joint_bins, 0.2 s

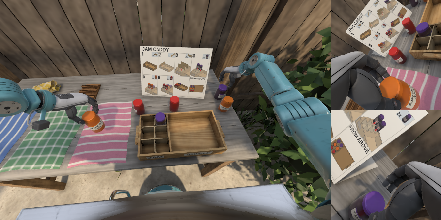R joints 60 33 -28 46 53 -59 -20, 656 -406 922, -1 0 -100, 98 20 -1, 61, tips 15 9 124, 21 85 126, 4 85 125. L joints 114 78 -121 127 73 -42 20, 420 274 1003, 0 0 -100, -82 57 0, 43, tips 14 -15 124, 21 -74 125, 4 -73 126. Torso joints 348. Base. Camera 129 -6 1396, 60 -5 -80, -8 -100 0

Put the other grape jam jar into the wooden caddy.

127 123 129 113 129 138 118 161 128 128 128 128 128 128 128 128 128 128 128 128 128 128 128 128 75 128 128 128 128 128 128 128 128 128 128 128 128 128
